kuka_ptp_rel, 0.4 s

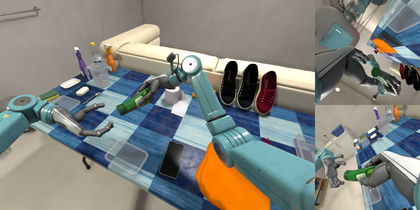R joints 54 13 -7 80 69 -94 42, 569 -94 990, -42 81 -40, 89 27 -38, 21, tips 15 24 125, 22 62 126, 4 60 125. L joints 71 26 -59 63 -42 86 -13, 536 31 984, 19 -98 2, 92 19 33, 66, tips 15 -6 125, 21 -88 126, 4 -87 125. Torso joints 259. Head -19 41. Camera 167 -28 1321, 71 -25 -66, -33 -95 0

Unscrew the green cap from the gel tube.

R: GRIP(6.7)
L: PTP_REL {A1 0.26, A2 -5.88, A3 -0.35, A4 -3.89, A5 -0.90, A6 -2.71, A7 -1.52}
L: GRIP(54.3)
L: SET_thumb({thumb_x 0.2, thumb_y -4.3, thumb_z 0.0})
L: SET_index({index_x -0.1, index_y 4.7, index_z 0.0})
L: SET_middle({middle_x 0.0, middle_y 6.0, middle_z 0.0})
